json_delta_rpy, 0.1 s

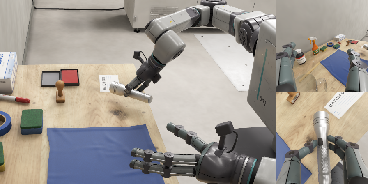R 417 -367 63, 45 -23 -86, -71 -68 -19, 22, tips 0 -19 145, 12 20 146, -12 20 146. L 478 184 301, 76 -64 -7, -64 -75 -17, 126, tips 0 75 145, 12 -74 147, -12 -74 147. Camera 648 678 731, -20 -82 -53, -98 19 8

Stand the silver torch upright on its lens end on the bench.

{"right": {"position": {"x": 3.1, "y": -0.1, "z": 7.6}, "rotation": {"roll": 3.4, "pitch": -0.7, "yaw": -0.7}, "grip": 0.06}}
